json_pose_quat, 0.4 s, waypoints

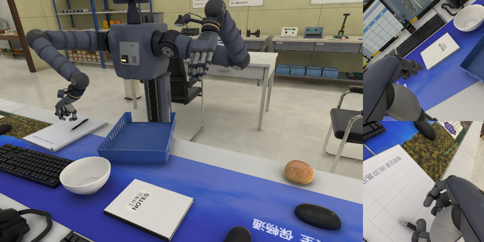R 465 -129 57, 0 0 -100, 18 -98 0, 12, tips 17 28 107, 18 66 108, 6 43 74, -10 40 66, -21 39 60. L 366 490 311, 0 0 -100, -100 0 0, 96, tips 15 12 123, 21 -106 124, 4 -106 125, -13 -107 122, -28 -104 102. Camera 1090 787 510, -80 -41 -44, -44 90 -3
{"right": {"position": [0.465, -0.129, 0.057], "rotation": [0.000, 0.996, 0.090, 0.002], "gripper": 0.012, "thumb": [0.017, 0.028, 0.107], "index": [0.018, 0.066, 0.108], "middle": [0.006, 0.043, 0.074], "ring": [-0.010, 0.040, 0.066], "little": [-0.021, 0.039, 0.060]}, "left": {"position": [0.366, 0.490, 0.311], "rotation": [0.000, 0.707, -0.707, 0.000], "gripper": 0.096, "thumb": [0.015, 0.012, 0.123], "index": [0.021, -0.106, 0.124], "middle": [0.004, -0.106, 0.125], "ring": [-0.013, -0.107, 0.122], "little": [-0.028, -0.104, 0.102]}}

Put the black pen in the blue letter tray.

{"right": {"position": [0.413, -0.126, 0.056], "rotation": [-0.001, 0.996, 0.090, 0.000], "thumb": [0.017, 0.027, 0.107], "middle": [0.006, 0.044, 0.073], "ring": [-0.010, 0.040, 0.065]}, "left": {"position": [0.365, 0.489, 0.311]}}
